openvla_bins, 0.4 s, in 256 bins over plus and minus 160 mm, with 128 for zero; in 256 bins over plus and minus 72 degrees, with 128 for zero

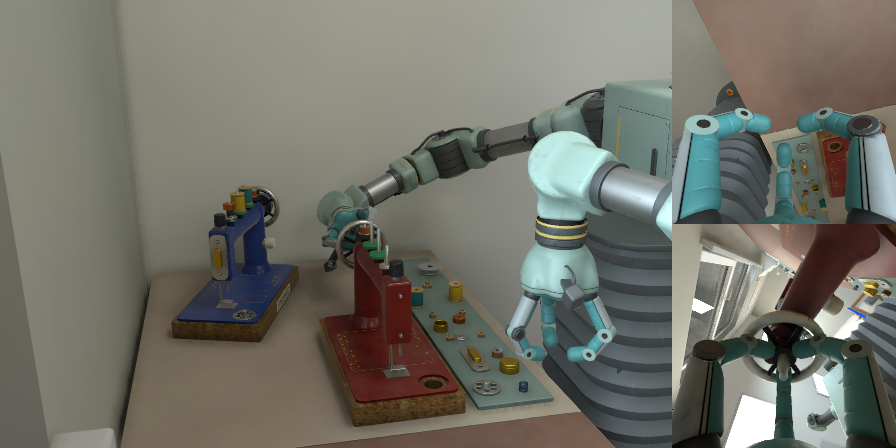R 48 39 1376, 17 27 -95, 98 -9 15, 22, tips 0 -20 132, 17 9 132, -16 9 132. L 274 164 931, 3 96 29, -91 14 -38, 33, tips 0 24 133, 21 -12 132, -21 -12 132. Base. Camera 600, -3 -96 -29

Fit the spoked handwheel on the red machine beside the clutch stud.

127 126 135 128 128 128 53 128 116 132 143 135 135 114 136 135 128 128 128 128 128 128 60 128 128 128 128 128 128 128 128 128 128 128 128
